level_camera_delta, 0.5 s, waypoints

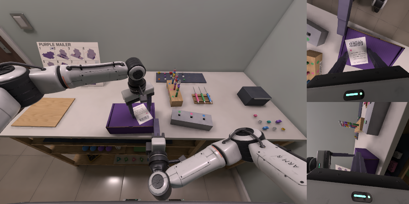R 13 460 286, -3 21 98, -1 98 -21, 0. L -64 461 345, -1 100 4, -87 2 -48, 79. Base. Head 0 48. Camera 1326, 0 74 67, 100 0 0

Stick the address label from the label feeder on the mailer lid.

R500509500497501498501 L500508501500501500488 B500500500 E499500
